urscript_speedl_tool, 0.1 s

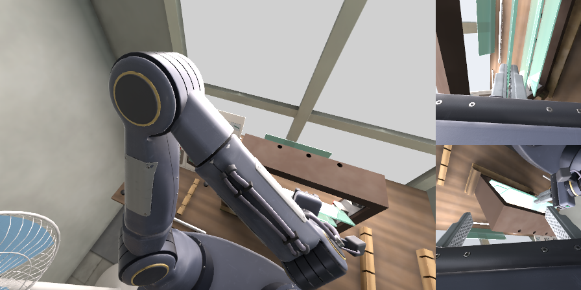R 410 295 105, -42 90 11, -90 -40 -17, 110. L 196 478 192, 28 71 65, -28 71 -65, 4. Base. Camera 751, 0 78 62, 100 0 0

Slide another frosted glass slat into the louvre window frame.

speedl(in_tool([0.000, 0.000, 0.000, 0.00, 0.00, 0.00]), a=5) # right
rq_move(1) # right
speedl(in_tool([-0.002, -0.001, 0.047, 0.00, 0.00, 0.00]), a=5) # left
rq_move(255) # left
set_base([0.000, 0.000, 0.00])
